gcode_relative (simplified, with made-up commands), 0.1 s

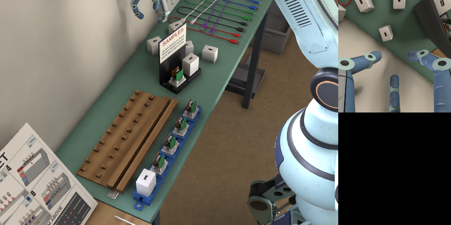R 522 -264 200, 7 -8 -99, 5 100 -8, 53, tips 0 -34 146, 30 17 146, -30 17 146. Base. Camera 215 805 1031, 15 -63 -76, -97 -23 0

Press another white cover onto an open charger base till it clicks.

G91 G1 X2.6 Y-11.0 Z-18.9 A0.0 B0.3 C2.6 S52.3
